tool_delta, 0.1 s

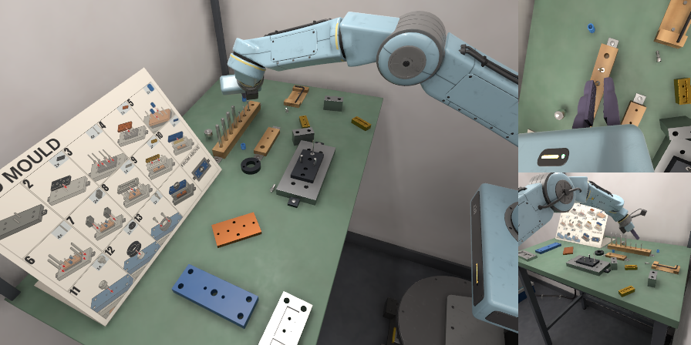R -54 471 779, -6 80 59, 99 0 10, 13. Camera 570, -5 71 70, 100 6 0

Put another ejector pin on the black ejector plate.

R499494536500500500500
